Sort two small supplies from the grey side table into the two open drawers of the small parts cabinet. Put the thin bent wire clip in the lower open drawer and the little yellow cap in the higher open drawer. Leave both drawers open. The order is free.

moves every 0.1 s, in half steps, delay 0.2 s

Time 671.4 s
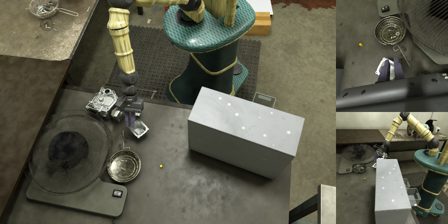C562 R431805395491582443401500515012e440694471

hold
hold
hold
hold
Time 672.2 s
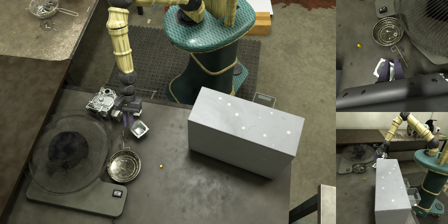C562 R429805395490582443401500516012e439694471

hold
hold
hold
hold
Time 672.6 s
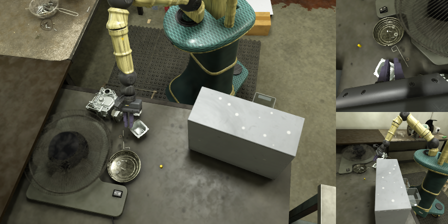C562 R429805395491582443401500516012e439694471

R503502497
R507502499
hold
hold
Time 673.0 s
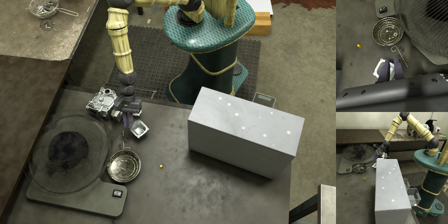C562 R429805395490582443401500516012e439694471

R517500496499496498500
R552478503496494501500
R574476498496490501500
R554500486
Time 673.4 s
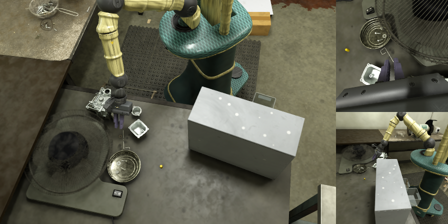C562 R417809395488583445402500522012e432693477

R507514489503500500500
R464518491503504500500
R435522497502506499500
R447508518500508500500
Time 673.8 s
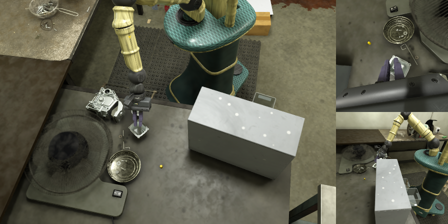C562 R441802394493581442401499512012e443692469

R480490522
R493504495501502502500
hold
R498498501
